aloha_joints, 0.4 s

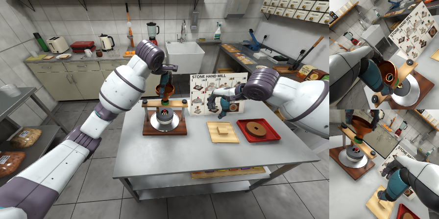R joints 66 69 -58 126 57 -68 40, 588 -262 241, -1 0 -100, 96 29 -1, 55, tips 21 20 153, 34 95 154, 9 96 155. L joints 60 18 -37 108 32 -100 30, 702 4 296, 0 0 -100, -96 30 0, 94, tips 22 -2 154, 34 -117 155, 9 -116 155. Torso joints 555. Base. Head 1 44. Camera 130 0 689, 72 1 -69, 1 -100 0
[1.052, 0.313, -0.649, 1.884, 0.550, -1.749, 0.528, 0.79, 0.022, -0.002, 0.154, 0.034, -0.117, 0.155, 0.009, -0.116, 0.155, 1.155, 1.199, -1.017, 2.200, 1.003, -1.180, 0.700, 0.46, 0.021, 0.020, 0.153, 0.034, 0.095, 0.154, 0.009, 0.096, 0.155, 0.555, 0.000, 0.000, 0.000, 0.009, 0.767]

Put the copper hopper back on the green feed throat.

[1.061, 0.309, -0.663, 1.876, 0.544, -1.768, 0.525, 0.67, 0.021, -0.029, 0.154, 0.033, -0.109, 0.157, 0.009, -0.100, 0.154, 1.154, 1.199, -1.017, 2.200, 1.003, -1.180, 0.700, 0.46, 0.021, 0.020, 0.153, 0.034, 0.095, 0.154, 0.009, 0.096, 0.155, 0.555, 0.000, 0.000, 0.000, 0.009, 0.766]
